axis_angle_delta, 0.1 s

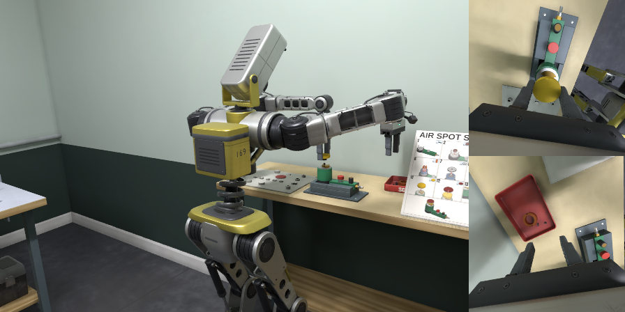R 544 -328 153, 0 0 -100, -100 8 0, 50. L 385 -118 146, 0 1 -100, -100 -5 0, 48. Base. Camera -975 -908 536, 71 67 -23, 67 -74 -6

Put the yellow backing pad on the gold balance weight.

right position: 0.0 0.1 0.0
left position: 0.0 -0.3 -0.9; rotation: -0.93 0.35 0.13 0.2; gripper: 4.0
base: 0.0 0.0 0.0
